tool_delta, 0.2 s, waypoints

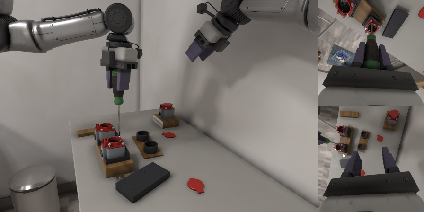R 121 26 643, -48 74 47, 70 -1 72, 50. L -113 118 560, -4 100 -6, 81 0 -59, 29. Base. Camera 372, 1 30 95, 100 -4 0

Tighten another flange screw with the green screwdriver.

R500500500 L500502500496501439471 B500500500
